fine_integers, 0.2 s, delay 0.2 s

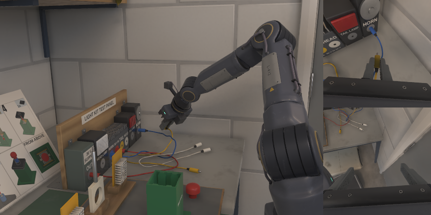R 431 -79 1165, 36 52 -78, 89 -43 13, 110. L 591 496 906, 51 44 -74, 65 -76 -1, 12. Base. Camera -634 442 1318, 96 5 -27, 5 -100 -2
43105,-7857,116491,-22949,-15113,-9055,11000,59060,49630,90613,-25509,-9385,-9761,1241,0,0,0

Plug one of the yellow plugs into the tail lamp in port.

43115,-7863,116482,-22944,-15115,-9061,11000,59412,52695,90130,-22970,-13079,-8823,42,-2,-4,-3
